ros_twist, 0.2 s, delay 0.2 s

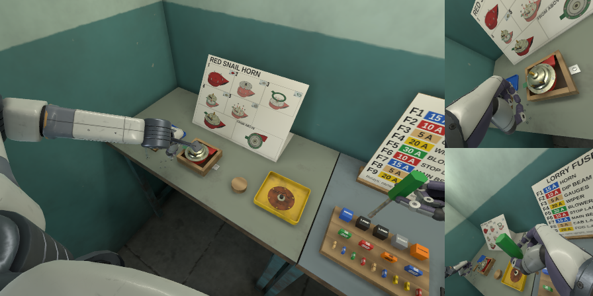R 474 -220 262, 8 95 -31, 100 -8 0, 11, tips 15 29 124, 15 65 125, 7 45 63, -10 43 56, -22 42 51. L 494 385 86, -5 21 -98, -97 -22 0, 0, tips 18 -36 106, 19 -54 108, 7 -44 68, -10 -41 60, -22 -40 55. Base. Head 24 48. Camera 121 32 645, 61 27 -74, 41 -91 0

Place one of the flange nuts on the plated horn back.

right_twist: {linear: {x: 0.000, y: 0.000, z: 0.000}, angular: {x: 0.00, y: 0.00, z: 0.00}}
right_gripper: {position: 0.000}
right_thumb: {thumb_x: 0.000, thumb_y: 0.000, thumb_z: 0.000}
right_index: {index_x: 0.000, index_y: 0.000, index_z: 0.000}
right_middle: {middle_x: 0.000, middle_y: 0.000, middle_z: 0.000}
right_ring: {ring_x: 0.000, ring_y: 0.000, ring_z: 0.000}
right_little: {little_x: 0.000, little_y: 0.000, little_z: 0.000}
left_twist: {linear: {x: 0.072, y: -0.150, z: -0.039}, angular: {x: 0.02, y: 0.00, z: -1.30}}
left_gripper: {position: 0.000}
left_thumb: {thumb_x: 0.000, thumb_y: 0.000, thumb_z: 0.000}
left_index: {index_x: 0.000, index_y: 0.000, index_z: 0.000}
left_middle: {middle_x: 0.000, middle_y: 0.000, middle_z: 0.000}
left_ring: {ring_x: 0.000, ring_y: 0.000, ring_z: 0.000}
left_little: {little_x: 0.000, little_y: 0.000, little_z: 0.000}
cmd_vel: {linear: {x: 0.000, y: 0.000}, angular: {z: 0.00}}
head: {pan: 0.00, tilt: 0.00}
